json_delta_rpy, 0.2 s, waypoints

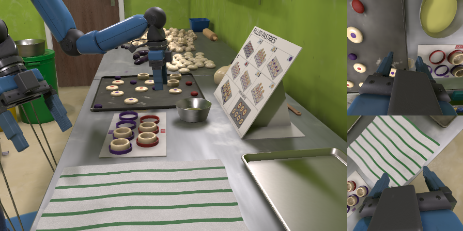R 395 -479 171, 50 -27 -82, -48 -88 0, 94. L 567 118 92, 7 -1 -100, -12 -99 0, 63. Base. Camera 681 -1099 456, -5 93 -37, 100 5 -1

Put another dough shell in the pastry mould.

{"right": {"position": {"x": 0.4, "y": 0.3, "z": 0.3}, "rotation": {"roll": 0.3, "pitch": 0.2, "yaw": 0.6}}, "left": {"position": {"x": 5.5, "y": 51.3, "z": 0.4}, "rotation": {"roll": 0.5, "pitch": 0.4, "yaw": -0.1}}, "base": {"forward": -0.2, "left": -0.4, "turn_left": 0.0}}
